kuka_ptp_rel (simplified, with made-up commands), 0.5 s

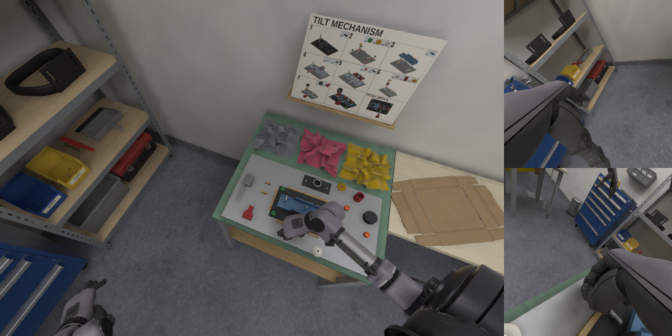R joints -23 20 108 51 -64 -64, 283 -273 793, 0 0 -100, 49 87 0, 0, tips 14 45 120, 21 47 119, 5 67 127, -11 40 62, -27 38 56. L joints -5 14 106 11 -63 4, 456 339 889, 0 0 -100, -100 0 0, 96, tips 15 12 123, 26 -105 124, 5 -106 125, -16 -106 122, -40 -102 103. Torso joints 571. Base. Head -36 60. Camera 214 -39 1668, 41 -29 -87, -58 -81 0

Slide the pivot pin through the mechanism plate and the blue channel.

R: PTP_REL {A1 -2.37, A2 -0.46, A3 4.44, A4 -3.28, A5 1.32, A6 6.51}
R: SET_thumb({thumb_x -3.4, thumb_y -17.5, thumb_z 18.6})
R: SET_index({index_x 0.6, index_y 6.9, index_z 5.0})
R: SET_middle({middle_x 0.0, middle_y 5.2, middle_z 4.7})
R: SET_ring({ring_x -0.1, ring_y 0.5, ring_z -2.9})
R: SET_little({little_x 0.0, little_y 0.9, little_z -2.5})
L: PTP_REL {A1 0.05, A2 -0.02, A3 -0.03, A4 -0.01, A5 -0.01, A6 -0.01}
